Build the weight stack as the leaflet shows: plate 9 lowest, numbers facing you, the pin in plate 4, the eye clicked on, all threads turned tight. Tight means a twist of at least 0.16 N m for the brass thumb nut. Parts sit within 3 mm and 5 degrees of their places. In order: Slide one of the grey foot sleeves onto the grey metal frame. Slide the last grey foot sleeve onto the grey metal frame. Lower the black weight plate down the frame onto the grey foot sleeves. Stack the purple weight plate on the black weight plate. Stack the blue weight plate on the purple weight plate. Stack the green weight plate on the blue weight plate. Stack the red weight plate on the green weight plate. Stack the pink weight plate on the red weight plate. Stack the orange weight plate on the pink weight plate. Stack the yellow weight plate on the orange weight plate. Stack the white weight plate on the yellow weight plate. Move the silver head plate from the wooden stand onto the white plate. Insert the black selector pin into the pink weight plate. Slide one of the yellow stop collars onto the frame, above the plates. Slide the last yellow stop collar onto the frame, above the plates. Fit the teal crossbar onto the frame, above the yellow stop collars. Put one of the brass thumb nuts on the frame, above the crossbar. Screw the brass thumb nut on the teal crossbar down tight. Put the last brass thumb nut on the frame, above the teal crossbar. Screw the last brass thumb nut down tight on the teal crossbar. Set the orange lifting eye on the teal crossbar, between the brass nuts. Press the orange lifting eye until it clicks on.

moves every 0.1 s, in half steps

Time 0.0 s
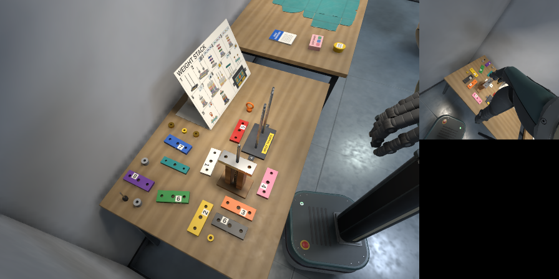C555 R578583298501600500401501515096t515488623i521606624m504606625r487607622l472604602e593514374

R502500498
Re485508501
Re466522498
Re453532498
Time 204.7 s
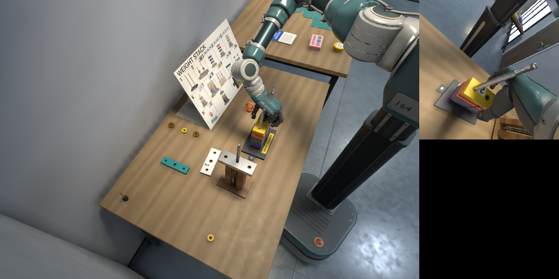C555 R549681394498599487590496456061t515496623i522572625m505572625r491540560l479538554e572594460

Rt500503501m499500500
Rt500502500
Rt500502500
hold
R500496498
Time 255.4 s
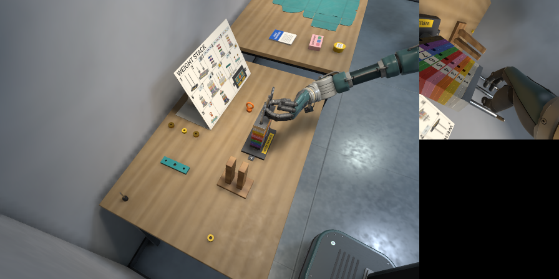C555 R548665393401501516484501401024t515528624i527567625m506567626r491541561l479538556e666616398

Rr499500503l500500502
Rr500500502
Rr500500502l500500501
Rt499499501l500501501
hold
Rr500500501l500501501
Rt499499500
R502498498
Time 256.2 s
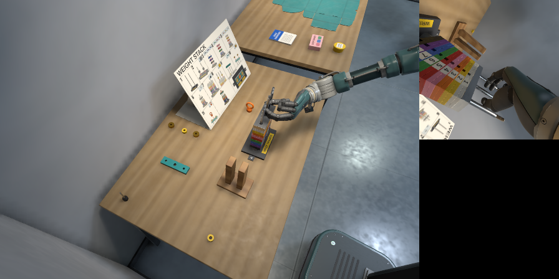C555 R548665393401501516484501401025t515527625i524567626m506567626r490541566l478539559e666616398

R513496497
R526496493l501500500
R537498492
R541494491t501500500
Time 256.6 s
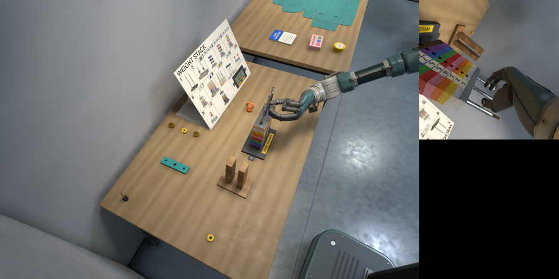C555 R552665393401501516484501401026t514526625i524567626m506567626r490541566l479539559e670615398

R528478492
R511458494
R500428498
R500404498500500498500e526446512
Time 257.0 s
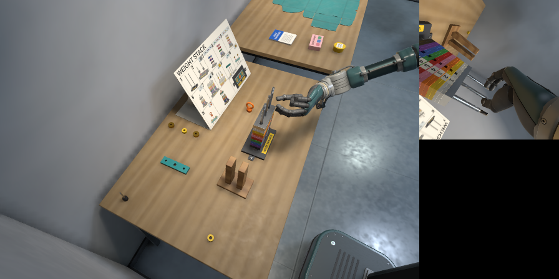C555 R556656392401501516484501401026t515526625i524567626m506567626r490541566l479539559e677610400

R501388496e528440510
R501382496e529446506
R501390496e526454504
R500406498e520460502
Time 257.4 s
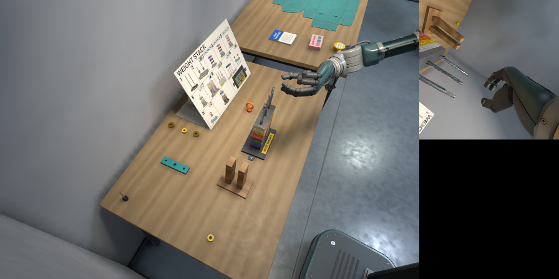C555 R556632392401502516484501401026t515526625i524567626m506567626r490541566l479539559e683598401

R500424498
R501440496
R501460496
R501476496
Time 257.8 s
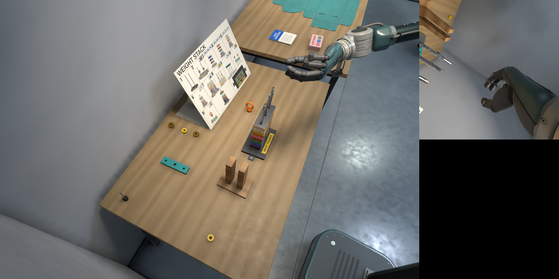C555 R556618392401502516484501401026t515526625i524567626m506567626r490541566l479539559e685593402

R501488496
hold
hold
hold
B502499503
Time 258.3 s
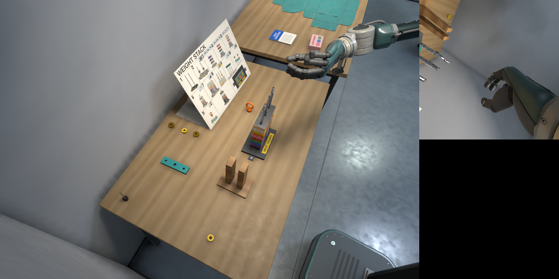C555 R556617392401502516484501401026t515526625i524567626m506567626r490541566l479539559e686592401

B507496511
B516492522
B525488534
B532485545
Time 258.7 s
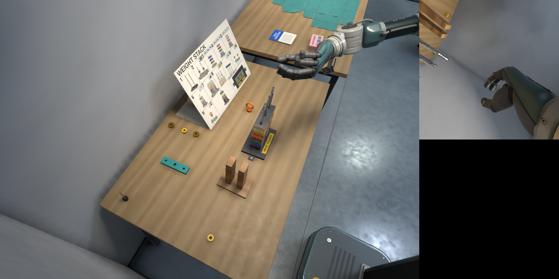C555 R546617391401501510490501400026t515526625i524567626m506567626r490541566l479539559e674592409

B539483554
B544481562
B548479567
B551478572
